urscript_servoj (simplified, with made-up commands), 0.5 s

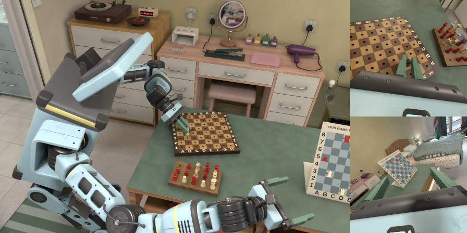R joints 100 46 -37 54 -82 38 -32, 787 -453 1169, 93 35 -8, 34 -93 -15, 110. L joints 108 38 -80 131 -139 73 66, 503 48 999, 68 -40 -62, -50 -87 1, 13. Torso joints 397. Base. Camera 431 -981 1848, 1 80 -60, 100 0 2
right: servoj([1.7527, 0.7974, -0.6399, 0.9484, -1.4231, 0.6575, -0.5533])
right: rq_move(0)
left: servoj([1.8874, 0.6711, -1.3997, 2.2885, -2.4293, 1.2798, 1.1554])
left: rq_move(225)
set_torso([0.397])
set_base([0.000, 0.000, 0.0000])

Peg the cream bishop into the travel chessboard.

left: servoj([1.8639, 0.6628, -1.4152, 2.2818, -2.4727, 1.2752, 1.1580])
left: rq_move(254)
